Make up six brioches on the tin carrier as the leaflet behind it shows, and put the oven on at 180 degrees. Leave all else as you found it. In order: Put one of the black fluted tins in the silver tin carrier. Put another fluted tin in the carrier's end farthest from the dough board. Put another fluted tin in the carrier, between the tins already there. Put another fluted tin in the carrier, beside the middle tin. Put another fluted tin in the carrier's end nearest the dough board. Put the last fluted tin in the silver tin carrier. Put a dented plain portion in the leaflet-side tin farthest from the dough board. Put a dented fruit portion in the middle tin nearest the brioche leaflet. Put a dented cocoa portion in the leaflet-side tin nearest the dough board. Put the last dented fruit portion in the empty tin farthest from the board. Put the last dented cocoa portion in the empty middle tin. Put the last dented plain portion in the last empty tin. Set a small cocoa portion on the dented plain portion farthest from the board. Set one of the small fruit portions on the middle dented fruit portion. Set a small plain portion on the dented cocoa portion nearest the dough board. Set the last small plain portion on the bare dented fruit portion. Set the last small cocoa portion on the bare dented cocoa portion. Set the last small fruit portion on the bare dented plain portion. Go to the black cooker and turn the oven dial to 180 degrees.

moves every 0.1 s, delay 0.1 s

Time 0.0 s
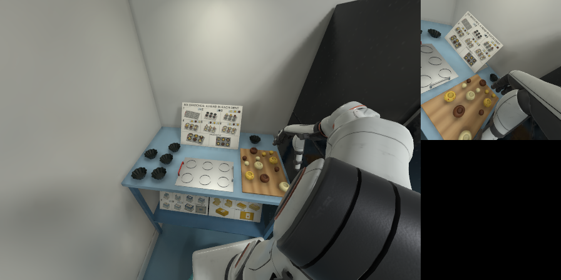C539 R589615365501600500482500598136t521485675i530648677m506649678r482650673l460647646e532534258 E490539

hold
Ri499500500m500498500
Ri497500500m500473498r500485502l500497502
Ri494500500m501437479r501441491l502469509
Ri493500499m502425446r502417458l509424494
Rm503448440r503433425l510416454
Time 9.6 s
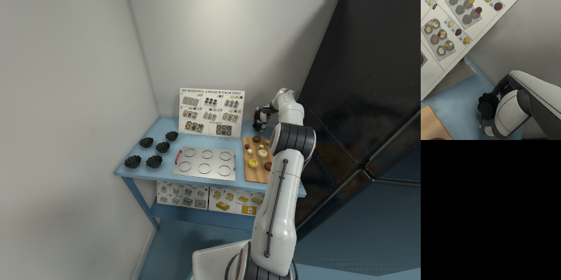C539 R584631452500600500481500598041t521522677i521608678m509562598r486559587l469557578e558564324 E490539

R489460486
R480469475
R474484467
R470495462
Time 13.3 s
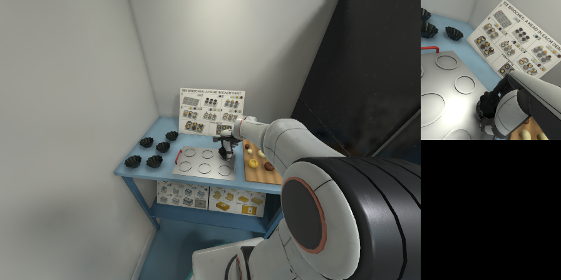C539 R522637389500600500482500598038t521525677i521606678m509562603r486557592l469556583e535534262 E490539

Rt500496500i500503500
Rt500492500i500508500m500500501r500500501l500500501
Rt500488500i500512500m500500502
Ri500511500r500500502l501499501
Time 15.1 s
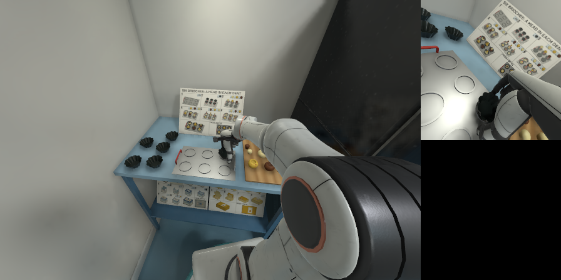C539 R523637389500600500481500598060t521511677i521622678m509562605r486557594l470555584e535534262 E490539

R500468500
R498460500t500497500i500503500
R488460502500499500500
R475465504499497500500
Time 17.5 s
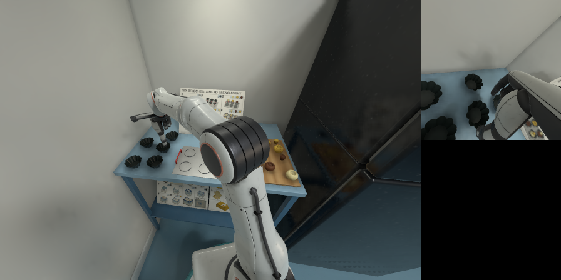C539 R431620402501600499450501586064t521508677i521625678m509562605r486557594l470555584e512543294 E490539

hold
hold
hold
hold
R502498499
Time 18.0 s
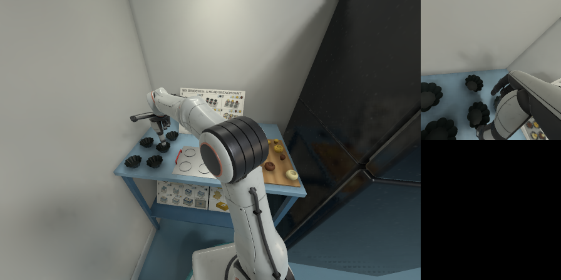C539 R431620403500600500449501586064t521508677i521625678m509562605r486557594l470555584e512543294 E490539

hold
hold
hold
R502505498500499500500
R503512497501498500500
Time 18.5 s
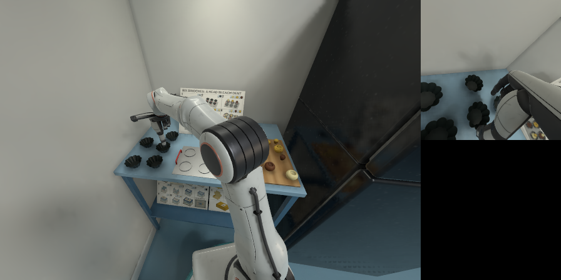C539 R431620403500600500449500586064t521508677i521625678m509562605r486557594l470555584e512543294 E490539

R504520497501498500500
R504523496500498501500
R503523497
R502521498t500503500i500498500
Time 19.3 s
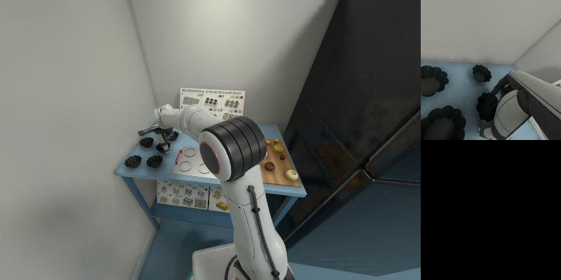C539 R432637401500600500446500584049t521518677i521615678m509562605r486557594l470555584e511544295 E490539

Rt500503500i500497500m500500498r499500497l500501498
Ri500496500m500500501r499500500l500501500
Rt500504500l500500501
Rt500501500i500498500
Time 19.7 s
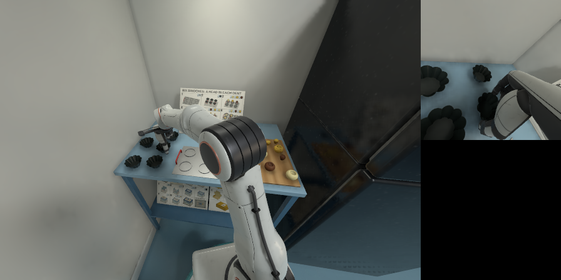C539 R432637401500600500446500584043t521521677i521611678m509562605r486557593l470556584e511544295 E490539

R501497499t500503500i500498500m500500497r500500498l501500498
R501490499m500499495r500500496l501500496
R501480499t500505499i500495499r500500496
R501467500m500500496r500501496l500501497
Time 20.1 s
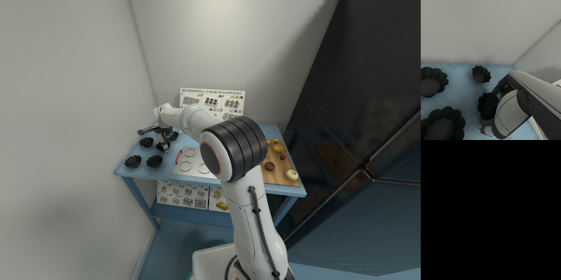C539 R432633401500600500446500584041t521523677i521610678m509561601r486557590l470556581e512543294 E490539

R504460499m500501497r500501497l500501497
R515461498m500501497r500501497
R529468496
R541485494500500499500
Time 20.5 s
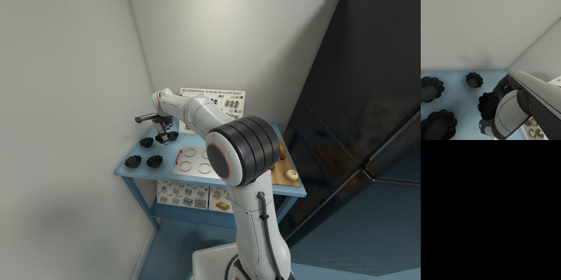C539 R438617401500600500446499584041t521523676i521609678m509562597r486558586l469557578e517540290 E490539

R547499492
R549505492
R549505493500501500500
R542504494
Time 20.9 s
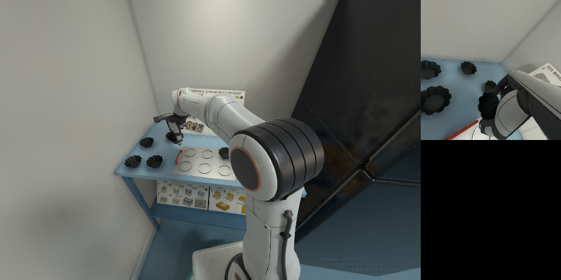C539 R459618398500600501447499585041t521523676i521609678m509562597r486558586l469557578e526536280 E490539

R534503495
R524502496
R516501497
R508501498
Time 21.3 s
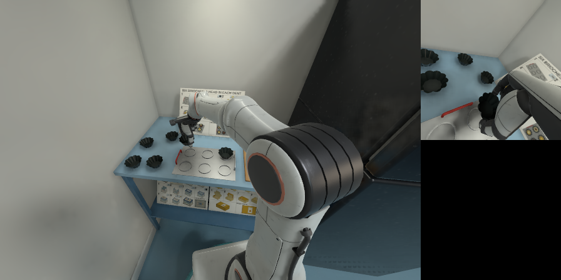C539 R470620396500600501447499585041t521523676i521609678m509562597r486558586l469557578e529535276 E490539

hold
hold
hold
hold
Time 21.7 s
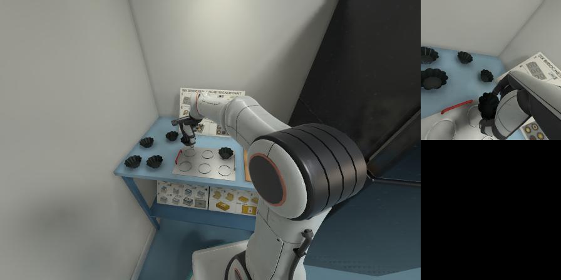C539 R471620396500600501447499585041t521523676i521609678m509562597r486558586l469557578e529535276 E490539

hold
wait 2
R501506499
R501515498499501500500
R501524497
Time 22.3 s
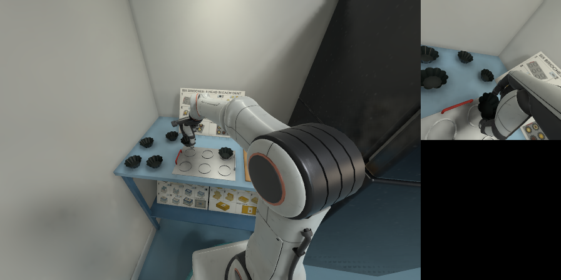C539 R471623396501600500448500585041t521523676i521609678m509562597r486558586l469557578e529535277 E490539

R502528497
R502526498500500501500
R501520499
R501514499
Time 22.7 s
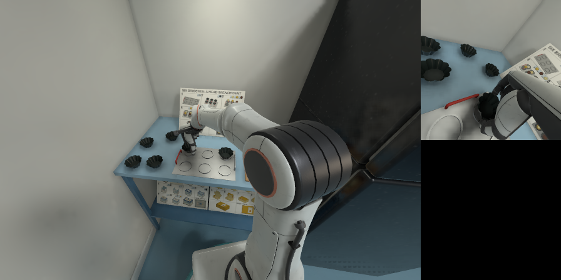C539 R471633395500600499448500585041t521523676i521609678m509562597r486558586l469557578e528536279 E490539

R501511499
R501505499t500501500i500499500
Rt500499500i500501500
Rt500498500i500503500
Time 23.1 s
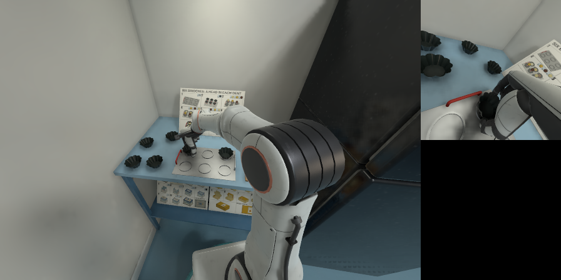C539 R471638395500600499448500585040t521524676i521608678m509562597r486558586l469557578e528536281 E490539

Rt500497500i500503500
Rt500496500i500503500
Rt500494500i500506500m500500501r500500501l500500501
Rt500490500i500510500m500500504r500500503l500500502
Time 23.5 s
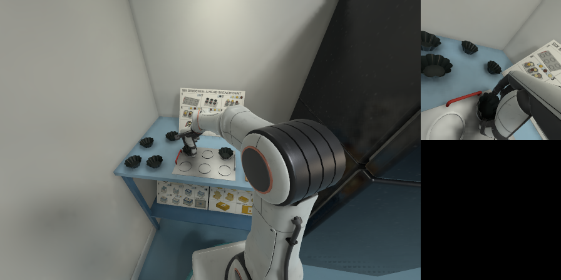C539 R471637395500600500448500585047t521519676i521613678m509562597r486558586l469557578e528536281 E490539

Rm500500506r500499506l500500502
Rm500500506r500499504l500500502
Rr500500503l501500502
Rr500500502l501500502
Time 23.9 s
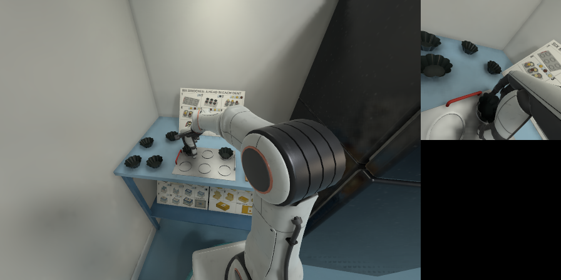C539 R471637395500600500448500585059t521511676i521621678m509562605r486557592l469557582e528536281 E490539

Rl501500502
Rr500500501
Rt500500501l500499502
Rm500500501
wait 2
R501491499l501500500
R501481499
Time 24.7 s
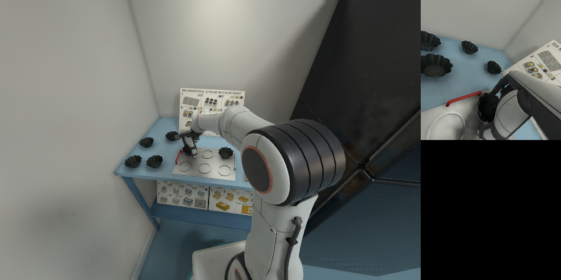C539 R471637395500600500448500585059t521511677i521621678m509562606r486557594l469556584e528536281 E490539

R500468500
R499460501t500498500i500503501
R492458509500499499500t500497500
R483466518i500502500
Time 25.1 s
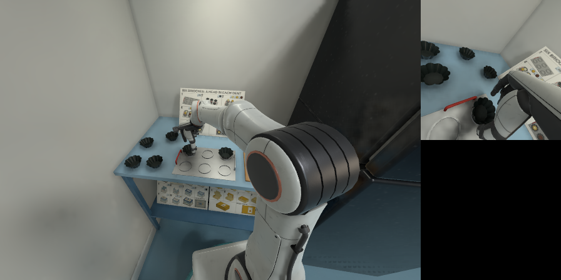C539 R471625395500600500448500585060t521511677i521622678m509562606r486557594l470556584e529535277 E490539

R475484527500498500500
R470498533500497500500
R467505536500497500500
R467505536501497501500
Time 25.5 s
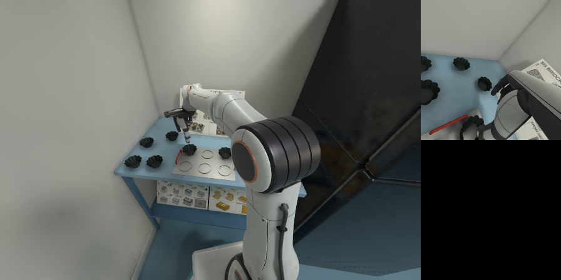C539 R460616406501600500445501584063t521508677i521624678m509562606r486557594l470556584e523539288 E490539

R468505535
R469504534501498501500
R473504529501498501500
R479503524502498501500
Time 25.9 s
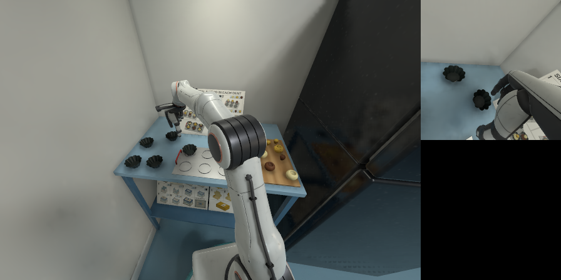C539 R446619422501600499442502582063t521508677i521624678m509562606r486557594l470556584e514549306 E490539

R485502517
R490501511501499502500
R495500505
hold
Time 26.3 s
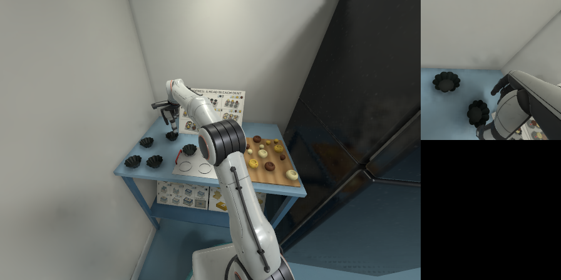C539 R438620430501600499440501580063t521508677i521624678m509562606r486557594l470556584e508557315 E490539

hold
hold
R502505498501500500500
R503513497
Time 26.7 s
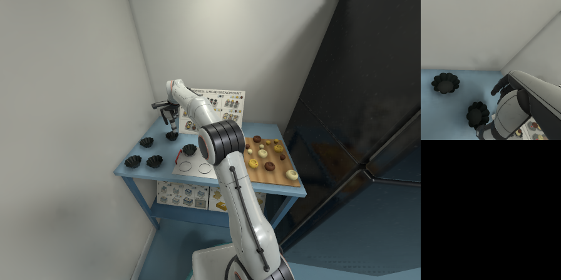C539 R438620430500600500440500580063t521508677i521624678m509562606r486557594l470556584e508557315 E490539

R503520496
R503523497
R502524497
R502522498501501501500t500502500i500497500
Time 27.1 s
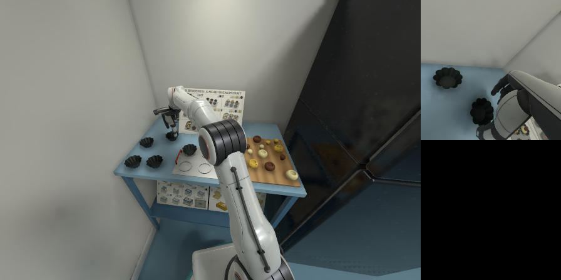C539 R438630429500600500440500580063t521508677i521624678m509562606r486557594l470556584e509556314 E490539

R501517499t500507500i500492500
R501511499t500511500i500488500
Rt500510500i500488500
Rt500509500i500495500
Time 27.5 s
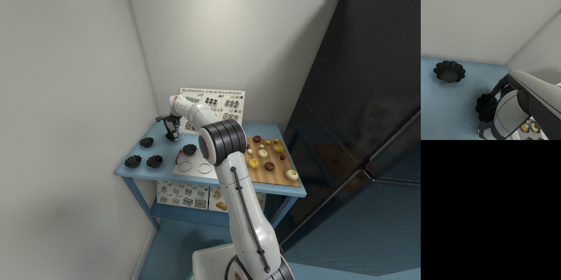C539 R439636429500600501441499581053t521515677i521616678m509562606r486557594l470556584e509556314 E490539

Rt500502500i500497500
Rt500498500
Rt500500499i501495500m500500497r500500498l500500498
Rt500503499i500495499m500499495r500500496l500500497
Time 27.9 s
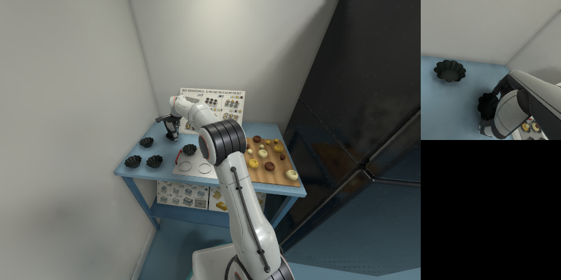C539 R438637429500600501441499581045t521520677i521610678m509562606r486557594l470556584e509556314 E490539

R501497499t500504500i500495500r500500496l501500496
R501489499t500504500m500500496r500501496l501501497
R501478500m500501497l500501497
R502464500499499500500m500501497r499501497
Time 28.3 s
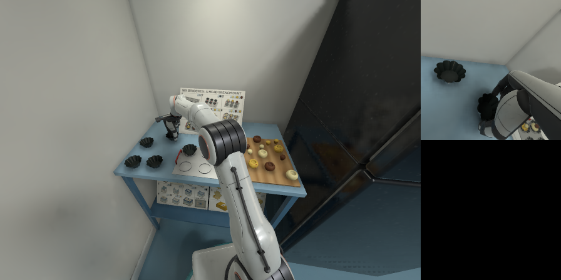C539 R438634429500600501441499581043t521520677i521607678m509562599r486557588l470556580e509555313 E490539

R505456497t500503500
R517460489499500500500t500502500i500497499m499500500r500501500l501500501
R531471480m500500502r500500501
R542486474500501500500t500502500i500498500m500500503r500500502l501499502
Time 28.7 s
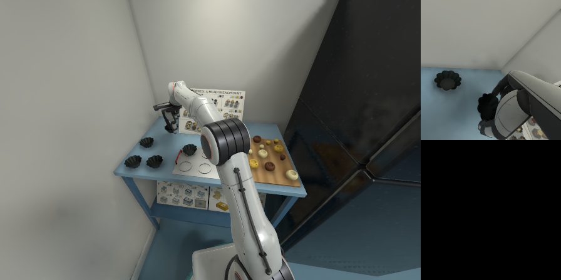C539 R444618426500600500440500580043t521520677i521607678m509562598r486558587l470557579e514550308 E490539

R546498472t500503500i501497500
R546503470499501499500t500504500i501496500m500499500
R546503470m500500498r500500499l500501499
R547503470t500503500
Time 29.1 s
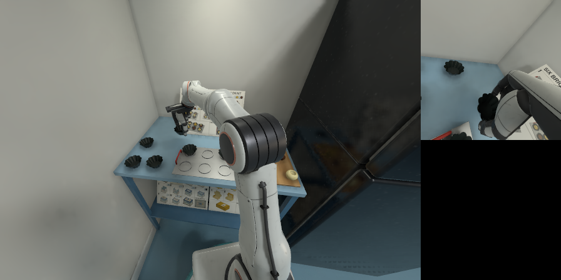C539 R463617414500600501442499581043t521521677i521607678m509562600r486558589l470556580e524540292 E490539

R548503470498501500500i500497500
R546503471t500502500
R545503471m500500501r500500501l501499501
R540503474i500498500m500500502
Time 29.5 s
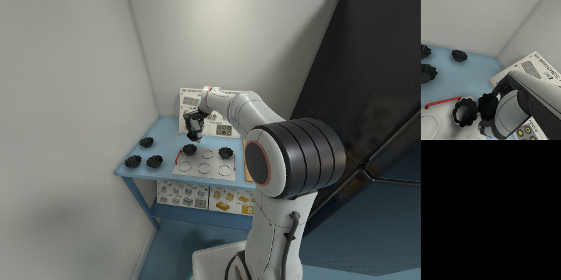C539 R480618403499600501442499582043t521520677i521608678m509562598r486558588l469557579e530536281 E490539

R534502479499501499500t500501500r500500502l501499502
R524502485m500500502
R516501489t501501500m500500502
R508501494r500500501l500500501
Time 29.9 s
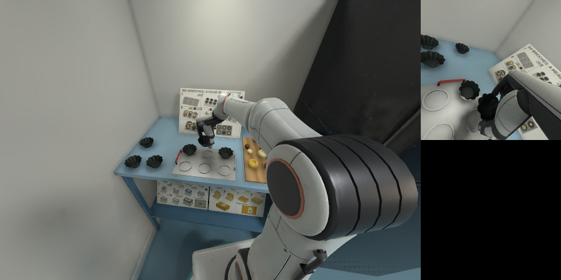C539 R496619394499600501443499582044t521520677i521608678m509562601r486558590l470556581e534534269 E490539

R503500499m500500502
Rt500501500r500500501l500500501
hold
R500500499
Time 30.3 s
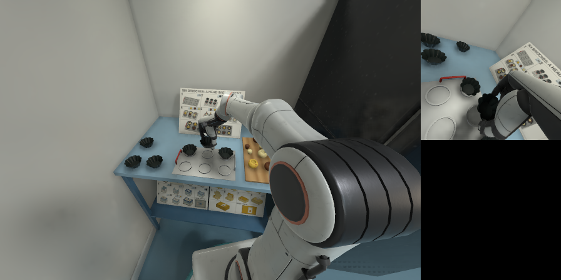C539 R497620393500600500443500582044t522520677i521608678m509562603r486557591l470556582e534534269 E490539

R500506499r500500501
R501514498500500499500
R501524498
R501529497
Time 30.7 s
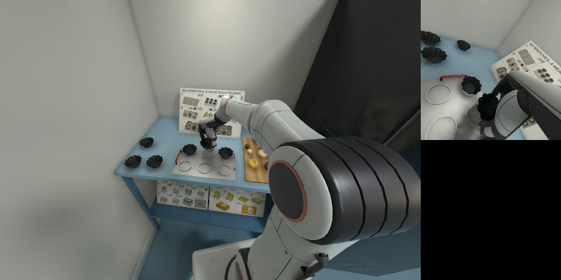C539 R497624393501600500443501582044t522520677i521608678m509562603r486557592l470556583e534534270 E490539

R501527498
R501520499
R501514499
R500511499i500499500
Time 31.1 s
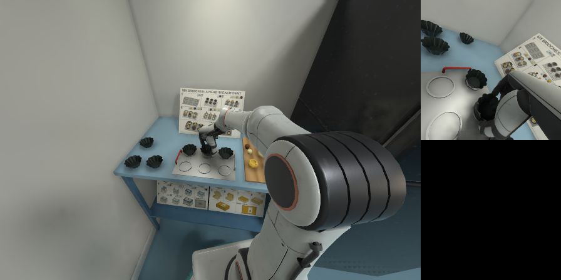C539 R497634392501600499443501582044t522520677i521608678m509562603r486557592l470556583e533534273 E490539

Rt500501500
Rt500499500i500501500
Rt500498500i500502500
Rt500497500i500503500
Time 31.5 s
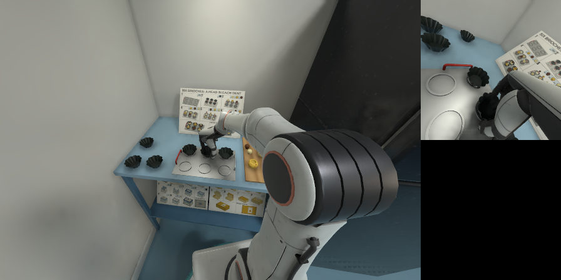C539 R497637392501600500443501582043t522520677i521607678m509562603r486557592l470556583e533535274 E490539

Rt500496500i500504500
Rt500493500i500510500m500500501r500500501l500500501
Rt500491500i500512500m500500502
Rt500495500r500500501l500500501
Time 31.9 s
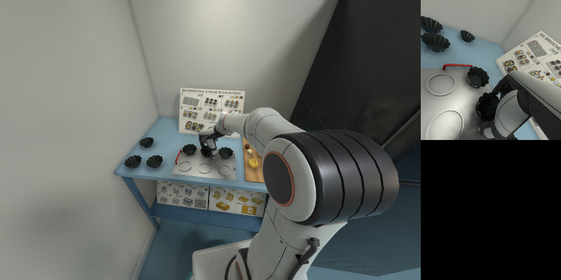C539 R497637392501600500443501582054t522514677i521616679m509562604r486557592l469556583e533534274 E490539

Rt500499500l501500501
Rr500500501
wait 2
R501491499t500499500i500501500
R501481499
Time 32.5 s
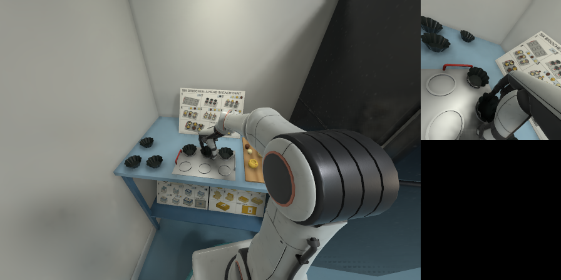C539 R497637392501600500443501582060t521511677i521622678m509562605r486557594l470556584e533534273 E490539

R501468500
R498460499t500498500i500502500
R487459497500499501500
R475466493
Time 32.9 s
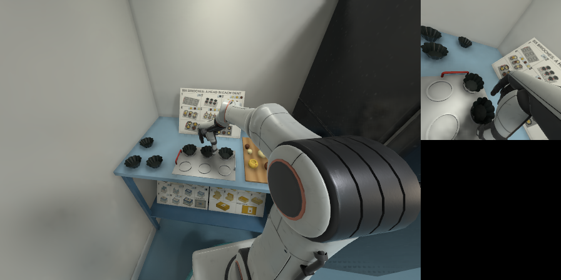C539 R496622392500600500443500582062t521509677i521624679m509562605r486557594l470556584e534534268 E490539

R463482490499498500500
R455496488499497500500
R452504488500497500500
R452504487500497500500
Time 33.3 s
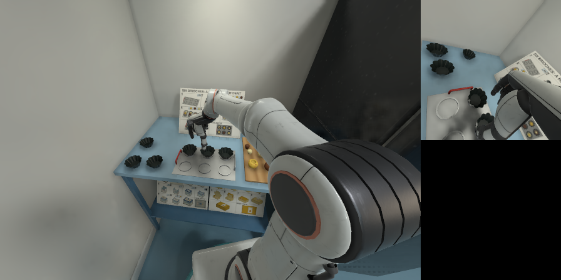C539 R479616387500600500440501580063t521509677i521624678m509562605r486557594l470556584e533534268 E490539

R452503487500497501500
R452503487500497501500
R453503487500497501500
R453503487500497501500
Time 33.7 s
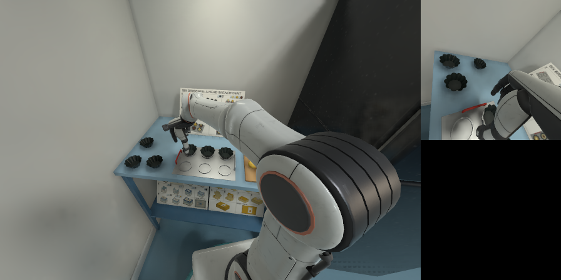C539 R460618383501600499437501578063t521509677i521624678m509562605r486557594l470556584e531534270 E490539

R452503487500497502500
R455503488500497502500
R461502489501497501500
R468501491
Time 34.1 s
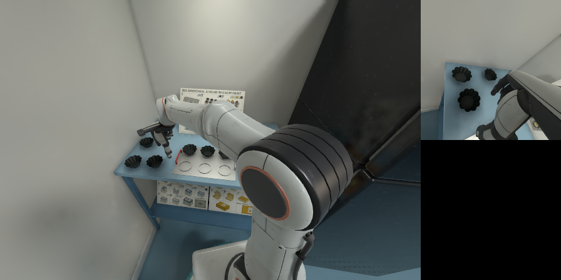C539 R439619377501600499434501575063t521509677i521624678m509562605r486557594l470556584e525535275 E490539

R477501493500499502500
R486501496
R494499498500499501500
hold
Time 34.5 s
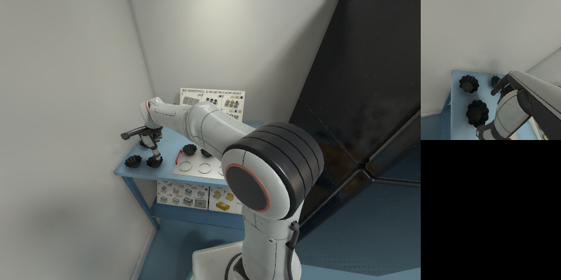C539 R427620374500600499433501574063t521509677i521624678m509562605r486557594l470556584e521536278 E490539

hold
hold
hold
R502506498
